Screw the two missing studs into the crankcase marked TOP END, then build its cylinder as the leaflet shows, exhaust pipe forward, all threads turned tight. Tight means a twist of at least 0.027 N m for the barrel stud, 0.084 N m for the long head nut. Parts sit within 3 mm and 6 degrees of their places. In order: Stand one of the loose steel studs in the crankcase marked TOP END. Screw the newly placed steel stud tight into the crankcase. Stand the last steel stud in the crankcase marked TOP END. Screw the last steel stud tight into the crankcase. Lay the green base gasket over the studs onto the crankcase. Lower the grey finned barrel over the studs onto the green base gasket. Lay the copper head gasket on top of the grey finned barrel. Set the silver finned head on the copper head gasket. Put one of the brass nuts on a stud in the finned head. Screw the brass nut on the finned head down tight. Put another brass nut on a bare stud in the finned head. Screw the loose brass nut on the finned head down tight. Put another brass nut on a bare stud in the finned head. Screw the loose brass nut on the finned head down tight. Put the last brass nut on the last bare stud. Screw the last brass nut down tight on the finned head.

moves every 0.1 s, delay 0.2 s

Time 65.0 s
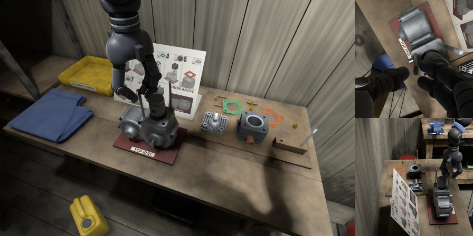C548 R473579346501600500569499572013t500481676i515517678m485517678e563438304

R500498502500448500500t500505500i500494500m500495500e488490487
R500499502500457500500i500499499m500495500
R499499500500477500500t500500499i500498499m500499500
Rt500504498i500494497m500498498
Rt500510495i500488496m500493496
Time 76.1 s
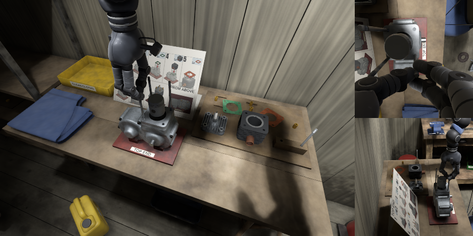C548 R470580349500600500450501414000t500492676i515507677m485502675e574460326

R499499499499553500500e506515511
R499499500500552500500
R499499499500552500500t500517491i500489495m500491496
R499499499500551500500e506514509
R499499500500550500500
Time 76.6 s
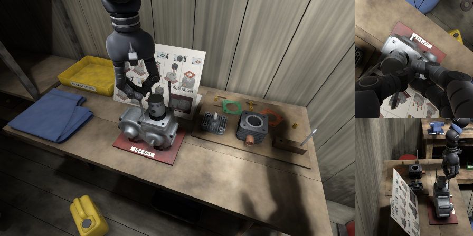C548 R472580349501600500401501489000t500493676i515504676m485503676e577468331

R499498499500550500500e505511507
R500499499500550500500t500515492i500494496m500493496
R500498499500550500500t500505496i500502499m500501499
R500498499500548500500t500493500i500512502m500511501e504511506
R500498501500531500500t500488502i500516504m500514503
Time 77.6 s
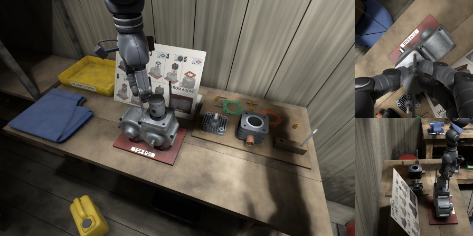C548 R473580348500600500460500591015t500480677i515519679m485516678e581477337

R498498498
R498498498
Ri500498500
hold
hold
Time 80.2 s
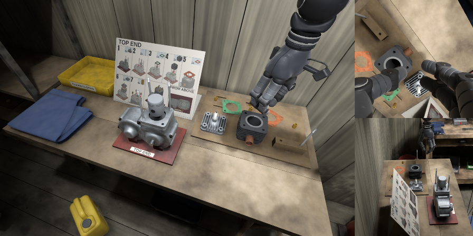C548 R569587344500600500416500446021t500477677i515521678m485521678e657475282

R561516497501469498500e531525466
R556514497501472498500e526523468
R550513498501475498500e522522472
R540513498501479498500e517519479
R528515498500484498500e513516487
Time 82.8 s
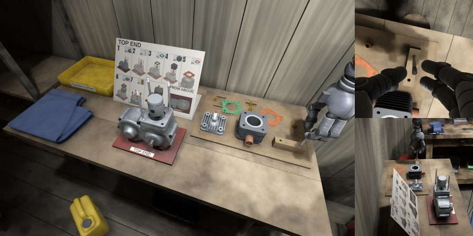C548 R614615343500600500481500402021t500477677i515522678m485521678e679499262

R499499499
Rt500505500i500495500m500495500
Rm500494500
Rt500506500i500495500
Rt500506500i500494500m500494500
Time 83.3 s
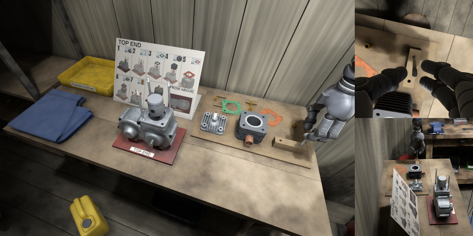C548 R614616343500600500481500402018t500479677i515520678m485520679e680500262

Rt500505500i500494500m500494500
Rt500505500i500494500m500494500
Rt500505500i500494500m500494500
Rt500505500i500494500m500495500
Rt500504498i500497498m500497498
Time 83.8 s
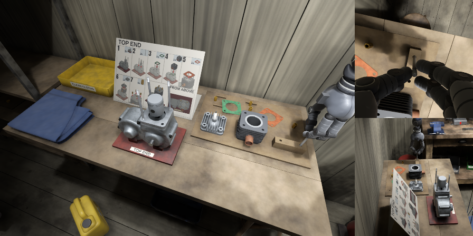C548 R614616343500600500481500402002t500487677i515512678m485511679e680500262

Rt500507496i500494496m500495497
Rt500511494i500491495m500493496
Rt500509495
Rt500509496i500489496m500495498
Re500498498
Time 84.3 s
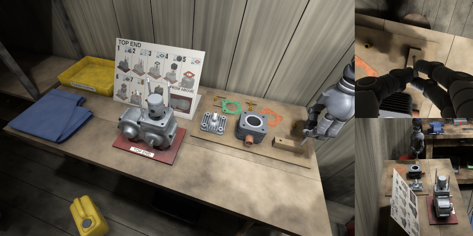C548 R614616343500600500481500402000t500491676i515511678m485504676e680500262

hold
R499497499
R499496499
R499493500
R498490500
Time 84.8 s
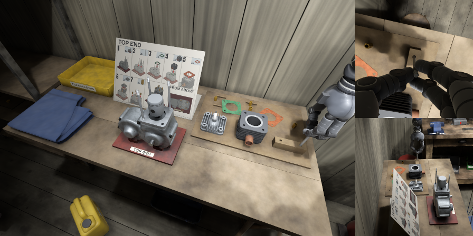C548 R614616342500600500481500402000t500491676i515511678m485503676e679498262

R498484499
R498479499
R499477499
R499479500
R499485500
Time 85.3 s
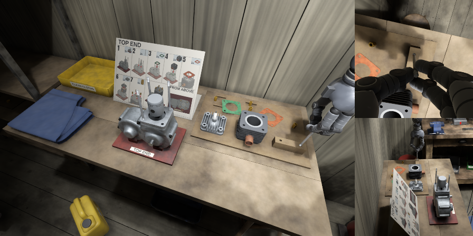C548 R614609342500600500481500402000t500491676i515511678m485503676e679496260

R498492500
R498496499
hold
hold
R499499499
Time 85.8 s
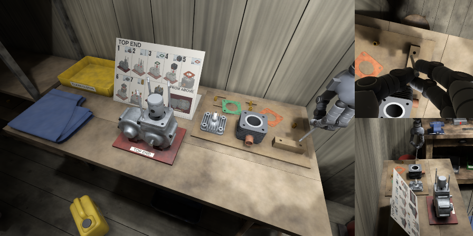C548 R614604343500600500481500402000t500491675i515511678m485503676e678494259

hold
hold
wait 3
R488494499500494500500e497495502
R475487499500487500500e491487508
R460479499500477499500e484479517
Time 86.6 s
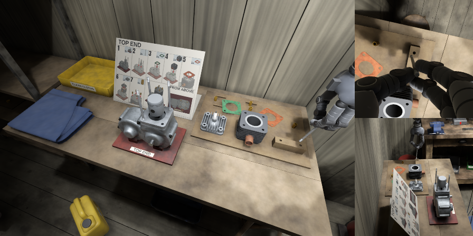C548 R614604343500600500481500402000t500491675i515511678m485503676e679494259

R450474499500469499500e478474522
R443473498499463499500e473470526
R440472499499460500500e469469527
R437475498499459500500e466470529
R437479498499459500500e463473530
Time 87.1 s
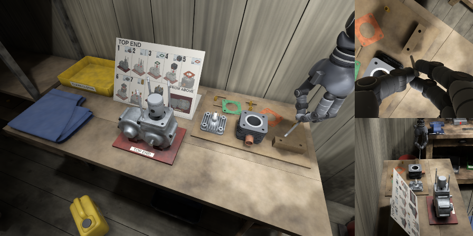C548 R594594342502600500525499403000t500491675i515511678m485503676e668481269

R436481498499459499500t500508497i500488495e460474530
R435481499500459499500e458475529
R434482498500459500500e457476526
R434481498500459500500e456476524
R435482498500459500500e456478522
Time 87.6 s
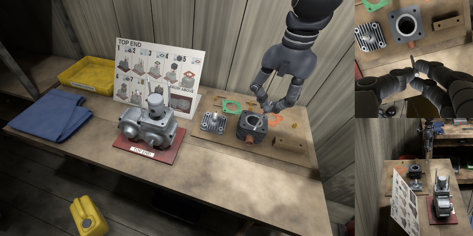C548 R562584341505600500584496445000t500491676i515510678m485503676e646465285

R435482498501460500500e456480519
R435482498501459500500e455482517
R435481498501459500500e455483514
R436481499501460500500e456484511
R436482499501460500500e456485509
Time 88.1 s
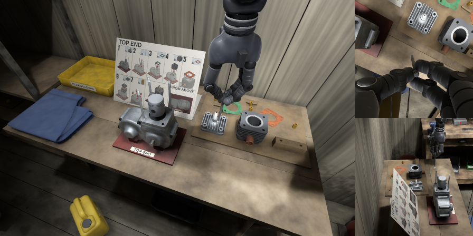C548 R529576340506600504598493516000t500491676i515510678m485503676e620451297

R441483499501463500500e461487507
R448486498501466501500e467490506
R458492499501471501500e476495506
R469500499501477501500e482500507
R482506500501485501500
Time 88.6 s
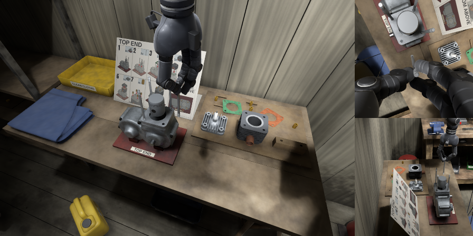C548 R498568340503600508565492575000t500491676i515510678m485503676e596443301

R492509500501492501500
R498506499
R499502499
hold
hold
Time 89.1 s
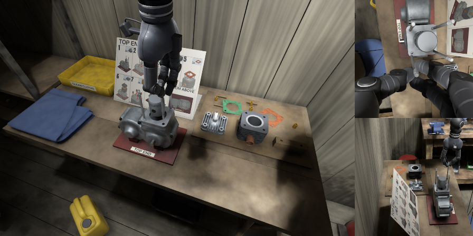C548 R490570340500600510545491589000t500491676i515510678m485503676e590443304

R498505503499486500500
R498512507499474501500
R498514506499473501500
R499512502500479500500
R498507499501487500500e500501502
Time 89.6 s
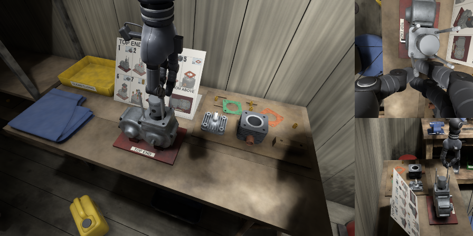C548 R489573341498600509528492596000t500491676i515510678m485503676e591445306

R498504498501493500500
R499502498
hold
hold
hold
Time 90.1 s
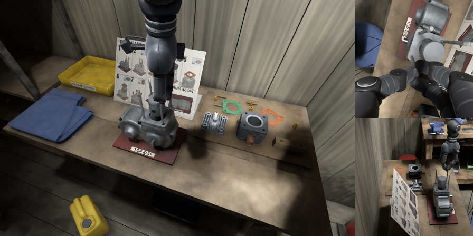C548 R489577342496600508506492600000t500491676i515510678m485503676e591446307

R499498499
hold
R500499499
hold
R499501499
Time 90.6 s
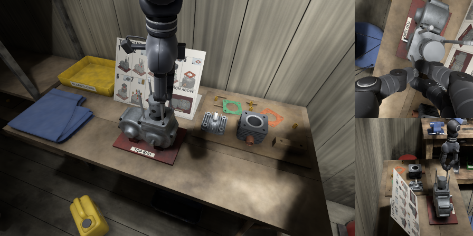C548 R490577342496600508507492599000t500491676i515510678m485503676e592446307

R498503499
R498504499
R499503500t500507497i500487494
R499502499
R499500499
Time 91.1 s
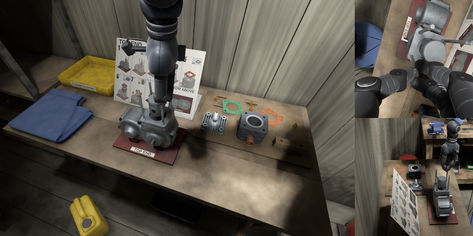C548 R490579342496600508507493600000t500491676i515510678m485503676e592447308

hold
hold
R498499498500519500500t500510496i500486494m500495498
R497499496499539499500t500514493i500483492m500491496e491502506
R496500496499549499500t500515493i500482491e487502507
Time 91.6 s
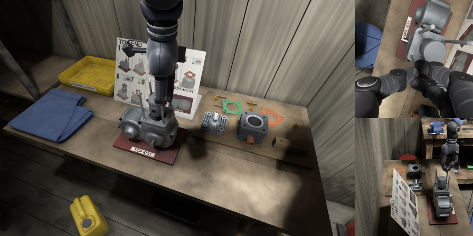C548 R490579342496600508508492599000t500490676i515510678m485503676e592447308

R496500497500549499500e487503508
R496499497500551500500e488505509
R496499498500550500500e489506510
R495499498500550500500e489507511
R495499499500551499500e489509512
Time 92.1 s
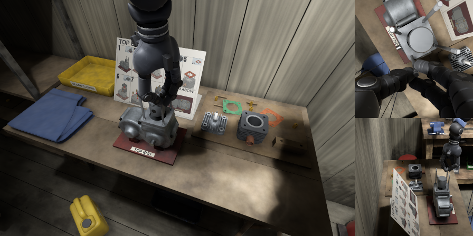C548 R489579341503600508582493557000t500491676i515510678m485502675e586448312

R495500500499552499500e491511513
R495499500499553500500e496513514
R496499501500553501500e501514515
R496499501500553501500e505516515
R497498502500552501500e507517514
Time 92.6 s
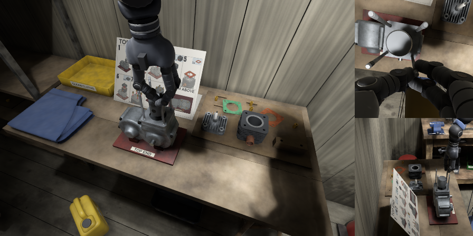C548 R487579341508600502595493468000t500491676i515510678m485502675e582453317

R497498503500552501500
R498498503500552501500
R499498503500553501500e513518511
R499498502501552500500
R500498502501550500500
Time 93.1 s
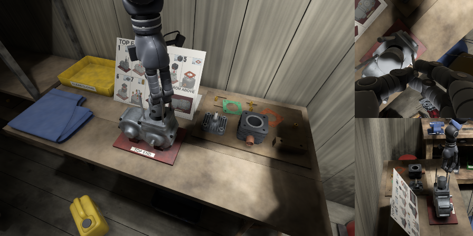C548 R486579342505600496530495405000t500491676i515510678m485502675e586462325

R500498502501550500500e513515507
R501497502501550500500
R501497501501550500500
R501497501501550499500e510511506
R502497501501550499500
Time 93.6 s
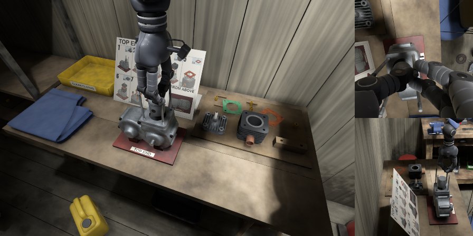C548 R487579344500600496443497418000t500491676i515510678m485502675e592469328

R502497500501550499500e506507503
R502496500501550499500
R502496499501548498500e501499499
R502496499500547498500e498487491
R501496498500547499500e500489492
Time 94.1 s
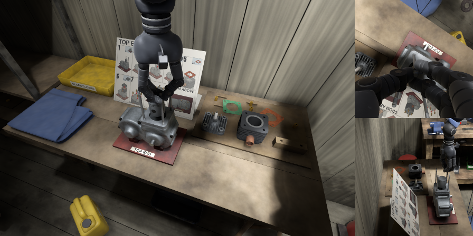C548 R488579344499600499400499493000t500491676i515510678m485502675e596474331

R501496498500548499500e504500499
R502496498500550500500t500510496i500488495m500495498e505508504
R501496497500551500500t500502499i500497499m500499500e505509505
R501496497500548500500t500499500i500501500m500501500e504508504
R500497498499532499500t500498500i500502500m500503500e503504502
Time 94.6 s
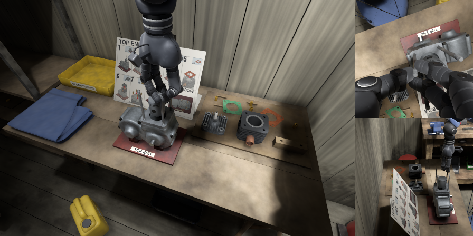C548 R489579343500600500431500572000t500490676i515510678m485502675e596473330

R500498498499513500500t500497499i500503499m500504499
Rt500495499i500505499m500508500
Rt500493500i500507500m500511502
Ri500507500m500510503
Ri500502500m500508502
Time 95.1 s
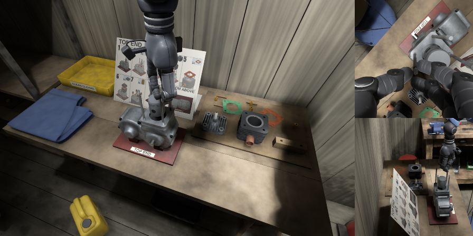C548 R490578343500600500462500593002t500486676i515515678m485507675e598475331

R498499500501491499500i500499500
R497499501501472500500
R497499502500457500500
R497499502500451500500e498493496
R497499502500449500500
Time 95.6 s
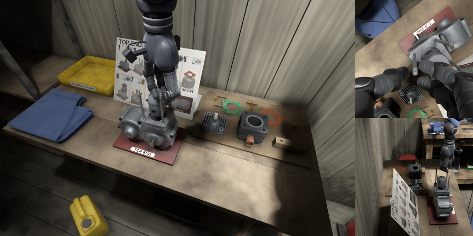C548 R489578343500600500440500580013t500481676i515518678m485517678e597474331

R496499501501449500500e497491494
R495499500501450500500e497491494
R496499500501450500500e496491494
R496499500500450500500e497492495
R495499499500450500500e496492495
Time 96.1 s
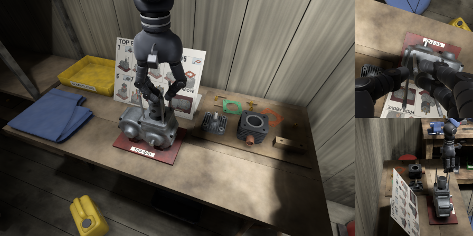C548 R488578344500600500400500502013t500481676i515518678m485517678e595469328

R495499498500449500500e496491495
R495499497500450500500e496491495
R496499497500449500500e497490494
R497499497501448500500e497490492
R498499496501447500500
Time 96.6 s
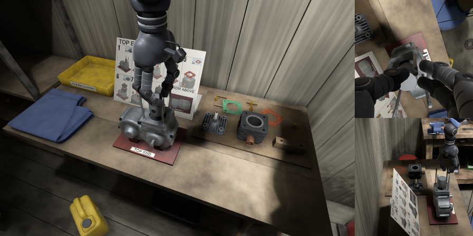C548 R486578344501600499436500423013t500481676i515518678m485517678e592464325

R497499496500448501500e498491492
R498498496500448500500
R499498496500449500500
R499499496500450500500e499491492
R499499496500450501500e499490491
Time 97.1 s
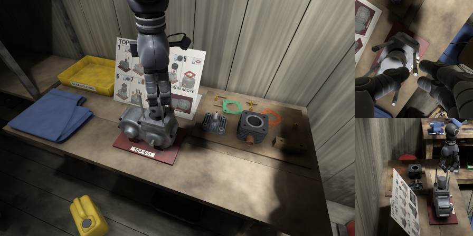C548 R486578342501600500525499403013t500481676i515518678m485517678e589458320

R500499496501450501500e500490491
R501499496501450500500e500490491
R502499497501450500500e499491490
R501499498500450500500
R501498499500450500500
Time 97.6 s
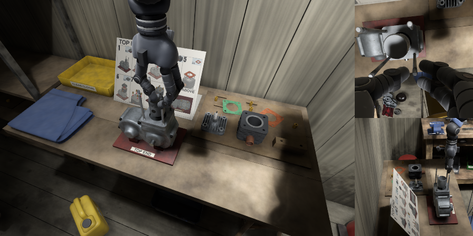C548 R487578341501600500592499460013t500481676i515518678m485517678e588452315

R502499499500451500500e498490490
R502499499500450500500
R502499500501450500500t500504500i500496500m500497500
R502499500500450500500t500505500i500495500m500496500e498491491
R502499501500450500500i500495500
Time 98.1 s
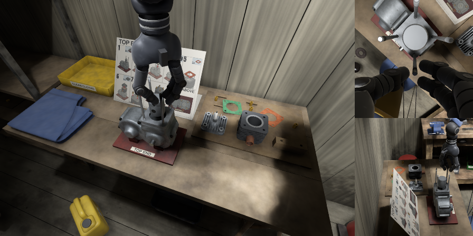C548 R488578341501600500588499547013t500481676i515518678m485517678e586447310

R500499502500449500500t500505500i500495500m500496500e496490490
R500499502500450500500t500505500i500495500m500496500
R500499501500459500500t500505500i500495500m500496500
R499499500500478501500t500499500i500499500m500496500
Ri500500499m500496500
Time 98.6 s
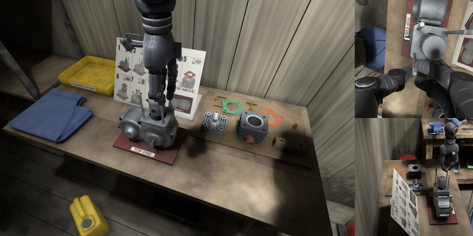C548 R490578342501600499518500598001t500488677i515512679m485511678e584442305

Rt500507497i500493497m500497499
Rt500515494i500487495m500493496
R498499498501510499500t500513495i500489496e499500500
R498499497500528499500t500508497i500491497m500498499
R497499497500543500500t500507497e506508509
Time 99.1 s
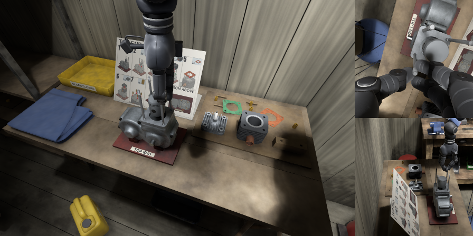C548 R490578342500600499507501600000t500491676i515511678m485505676e584441304

R497499498500549500500i500490496m500499500
R497499497500550500500t500511495i500488495m500496498
R496499498499550500500t500513494i500487495m500495498e505512512
R496499498499550500500t500515493i500486494m500494497e504510510
R495499498500550499500t500516492i500484493m500493497
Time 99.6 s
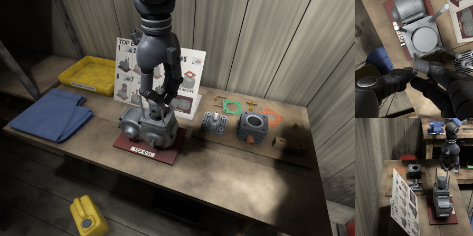C548 R489578341500600500576500565000t500491676i515510678m485504676e586445308

R496499499500550499500t500517491i500483492
R496499500500550500500t500517491m500493496e504512512
R496499501500551500500m500493497e504512511
R497499501499551500500e503512511
R497499501499550500500
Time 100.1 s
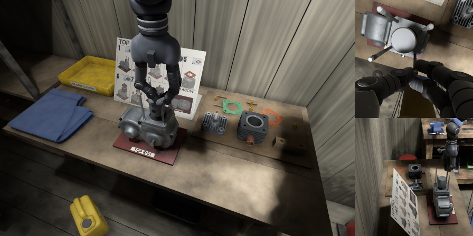C548 R487578341500600500598500481000t500491676i515510678m485503675e588450313

R497499502500552500500
R498499502500552499500e503512510
R498499502500552499500
R499499502500553500500e504511509
R499499502500552500500
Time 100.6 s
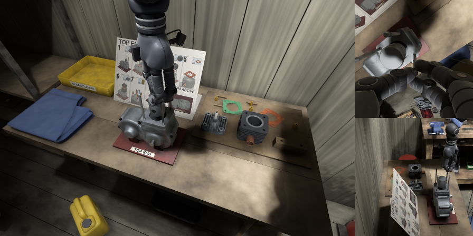C548 R486578342500600500544500410000t500491676i515510678m485502675e589456319

R500500502500552500500
R500500502499552500500e505513509
R501499502499553500500
R501500501500552499500
R502500501500552499500e505511508
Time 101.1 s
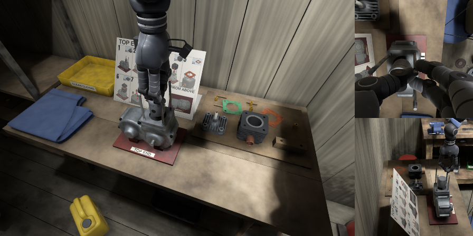C548 R486578344500600500454500411000t500492676i515510678m485502675e591462323

R501499500500551499500
R502500499500551500500
R502500499500550500500e507511506
R502499499500550500500
R501499498500550499500i500481492
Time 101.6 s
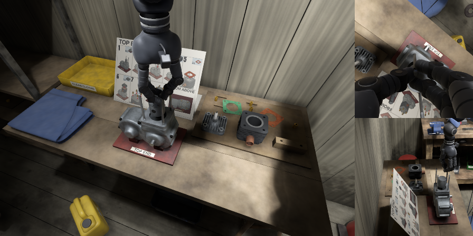C548 R488579344500600500401500484000t500492676i515510678m485502675e594468327

R501500498500550499500e505510505
R501500498500549500500t500512494i500486494m500495497
R501499497500550500500t500504498i500495498m500498499
R501500497499549500500t500499500i500501500m500501500e504509505
R500500498499535499500t500498500i500502500m500502500
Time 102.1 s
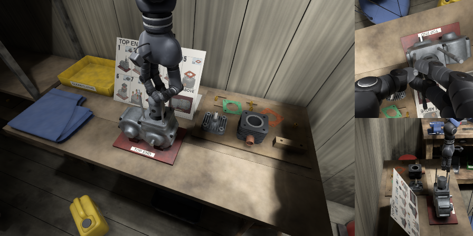C548 R489578344500600500426500568000t500491676i515510678m485502675e596473330

R499500498500517499500t500497500i500503500m500504500
Rt500496499i500504499m500505500
Rt500492500i500506499m500510502
Rm500510503
Rt500495501i500502500m500508502
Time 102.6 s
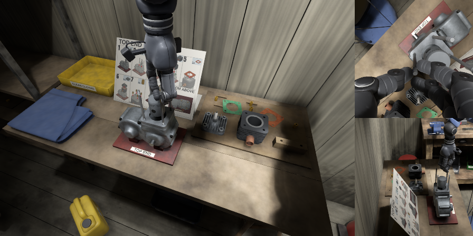C548 R490579343500600500460500592001t500487676i515514678m485507675e597475331

R499499499500497500500m500505502
R498499500500482500500m500503501
R498499501500464500500
R497499502500454500500e499493496
R496499502500451500500
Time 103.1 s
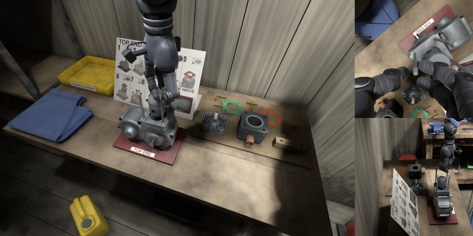C548 R489579343500600500445500583013t500481676i515518678m485516678e597475331

R496498501501451500500
R496499501501449500500e498492495
R496499501500449500500e497490493
R495499500500449500500e497490494
R495499499500449500500e497491495
